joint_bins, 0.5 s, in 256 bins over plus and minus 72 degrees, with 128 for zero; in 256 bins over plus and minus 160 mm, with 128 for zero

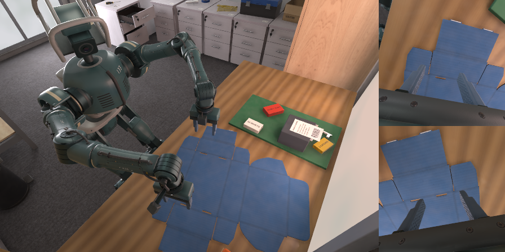R joints 107 23 -113 45 113 -89 -84, 624 -258 910, 1 1 -100, -98 -21 -1, 70. L joints 113 11 -115 65 119 -82 -31, 555 60 908, 1 -1 -100, 98 21 1, 65. Torso joints 257. Base. Camera 840 -462 1587, -39 55 -74, 85 52 -6

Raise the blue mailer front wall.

124 131 128 131 126 132 129 60 124 127 128 129 125 131 129 59 128 128 128 128
